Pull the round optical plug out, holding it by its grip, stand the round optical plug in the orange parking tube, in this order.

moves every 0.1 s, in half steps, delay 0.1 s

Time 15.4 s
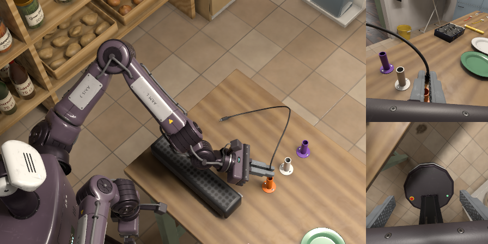C560 R439892389500600500500500400110e424814314 L535902432591541492491500400007e429835490

hold
hold
hold
hold
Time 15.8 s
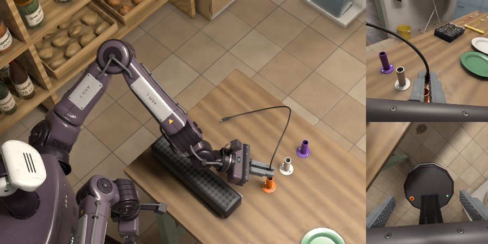C560 R439892389500600500500500400110e424814314 L535902432591541492491500400007e429835490

L497506500501500504500
L498514501502500509500
L500520500
L499522498
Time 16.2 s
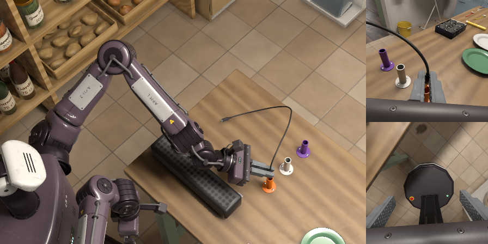C560 R439892389500600500500500400110e424814314 L536904432589544493491501400007e430835490

L499520498
L499516498
L497512500
L497506500500500500534
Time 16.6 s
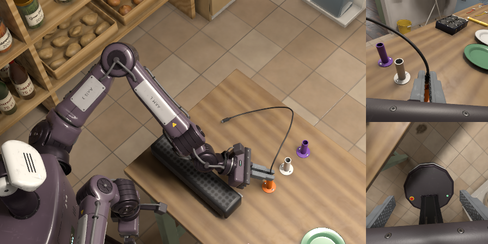C560 R439892389500600500500500400110e424814314 L536909432589544493491500400007e431837489

hold
hold
hold
hold
